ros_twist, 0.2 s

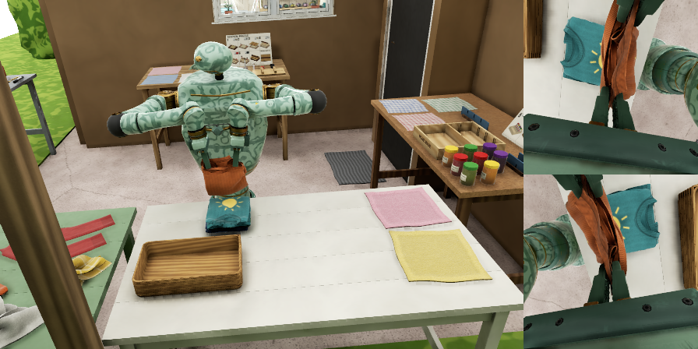R 417 -58 1040, 1 16 -99, 100 -3 1, 6. L 418 47 1040, 0 -15 -99, -100 1 0, 8. Base. Camera 1799 97 1736, -88 3 -48, 6 100 -5

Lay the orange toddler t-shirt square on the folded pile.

right_twist: {linear: {x: 0.014, y: 0.001, z: -0.084}, angular: {x: -0.01, y: 0.04, z: 0.04}}
right_gripper: {position: 0.007}
left_twist: {linear: {x: 0.014, y: -0.003, z: -0.088}, angular: {x: 0.00, y: 0.00, z: 0.00}}
left_gripper: {position: 0.004}
cmd_vel: {linear: {x: 0.000, y: 0.000}, angular: {z: 0.00}}
